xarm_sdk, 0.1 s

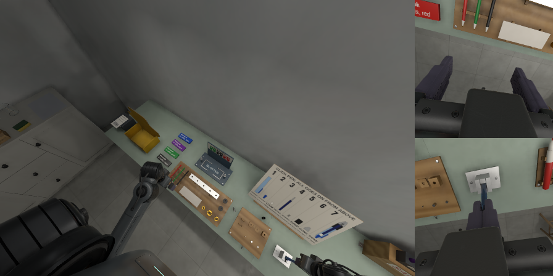R 297 -398 163, -1 0 -100, -7 -100 0, 5. L 234 315 211, 0 0 -100, 0 -100 0, 94. Base. Camera 216 37 970, 42 28 -86, 55 -84 0
right.set_servo_cartesian([297.4, -397.6, 162.8, -179.9, 0.3, -3.8])
right.set_gripper_position(46)
left.set_servo_cartesian([233.9, 314.6, 211.2, -180.0, 0.0, 0.0])
left.set_gripper_position(850)
base.move(0.0, 0.0, 0.0)

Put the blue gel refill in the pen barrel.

right.set_servo_cartesian([297.3, -397.2, 156.4, -179.9, 0.2, -3.8])
right.set_gripper_position(53)
left.set_servo_cartesian([234.3, 314.8, 211.2, -180.0, 0.0, 0.0])
base.move(0.1, 0.0, 0.0)
